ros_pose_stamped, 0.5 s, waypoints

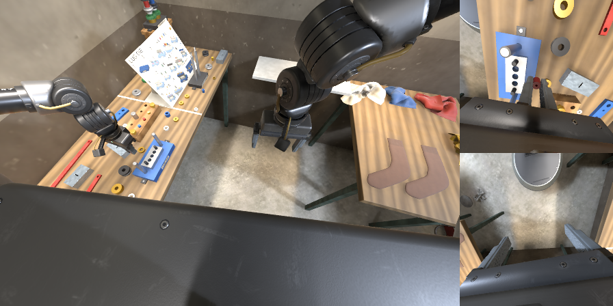R 375 -95 298, 0 0 -100, 0 100 0, 110. L 395 465 117, 1 1 -100, 22 97 1, 15. Base. Camera 115 8 699, 48 6 -88, 12 -99 0
right_pose: {position: {x: 0.3750, y: -0.0953, z: 0.2978}, orientation: {x: 0.000, y: -1.000, z: 0.000, w: 0.000}}
right_gripper: {position: 0.1100}
left_pose: {position: {x: 0.3945, y: 0.4651, z: 0.1165}, orientation: {x: 0.112, y: 0.994, z: 0.005, w: 0.002}}
left_gripper: {position: 0.0146}
base: {forward: 0.0000, left: 0.0000, turn_left: 0.000}

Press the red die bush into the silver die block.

right_pose: {position: {x: 0.3753, y: -0.0958, z: 0.2978}, orientation: {x: -0.001, y: -1.000, z: 0.000, w: 0.000}}
left_pose: {position: {x: 0.3881, y: 0.4118, z: 0.0742}, orientation: {x: 0.081, y: 0.997, z: 0.001, w: 0.002}}
left_gripper: {position: 0.0000}
